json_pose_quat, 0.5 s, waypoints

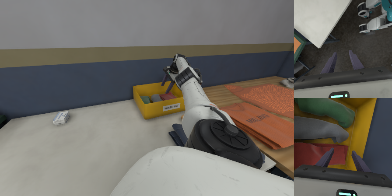R 307 -884 108, 36 -22 -91, 64 -65 41, 75. L 365 315 221, 15 -10 -98, -99 -1 -15, 51. Base. Head -66 29. Camera 107 -83 460, 36 -80 -48, -91 -41 0
{"right": {"position": [0.307, -0.884, 0.108], "rotation": [0.175, 0.900, 0.380, 0.124], "gripper": 0.075}, "left": {"position": [0.365, 0.315, 0.221], "rotation": [0.017, -0.704, 0.704, -0.089], "gripper": 0.051}, "base": [0.000, 0.000, 0.000], "head": [-1.150, 0.499]}

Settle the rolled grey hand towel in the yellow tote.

{"right": {"position": [0.315, -0.883, 0.095], "rotation": [0.182, 0.893, 0.392, 0.121], "gripper": 0.066}}
